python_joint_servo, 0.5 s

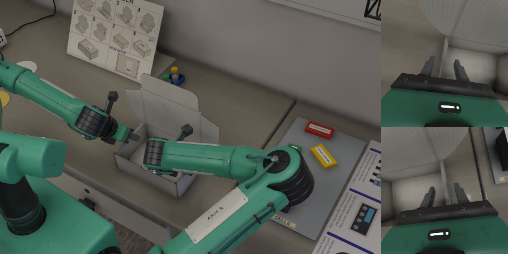R joints 113 24 -113 126 -119 73 -74, 528 -42 88, 59 4 -80, 6 -100 0, 50. L joints 104 49 -106 136 -125 81 -85, 518 186 89, 60 3 -80, 5 -100 0, 50. Torso joints 479. Base. Camera -154 -634 1177, 53 45 -72, 60 -80 -5
right.servo_j([1.968, 0.413, -1.973, 2.197, -2.069, 1.282, -1.291])
right.gripper.move(0.050)
left.servo_j([1.816, 0.861, -1.843, 2.370, -2.175, 1.411, -1.492])
left.gripper.move(0.050)
torso.move(0.479)
base.move(0.000, 0.000, 0.000)

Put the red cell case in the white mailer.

right.servo_j([2.061, 0.674, -1.938, 2.207, -1.747, 1.330, -1.282])
right.gripper.move(0.052)
left.servo_j([1.916, 0.926, -1.708, 2.263, -1.724, 1.486, -1.407])
left.gripper.move(0.049)
